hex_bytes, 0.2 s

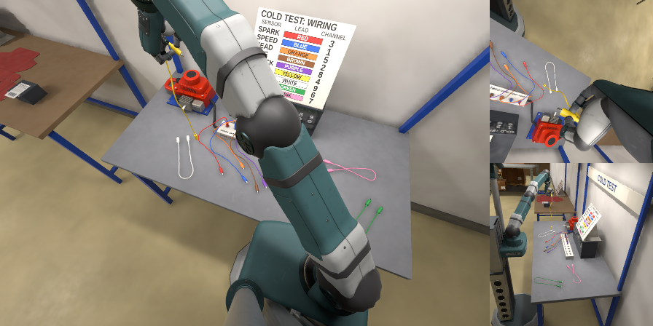R -187 315 520, 24 72 65, -66 61 -43, 2, tips 18 34 106, 19 57 108, 6 46 62. Base. Head 21 61. Camera 840, 0 88 48, 100 0 0

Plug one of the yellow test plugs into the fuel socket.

800800800800800800FFF800800800800800800800800800800800800800800
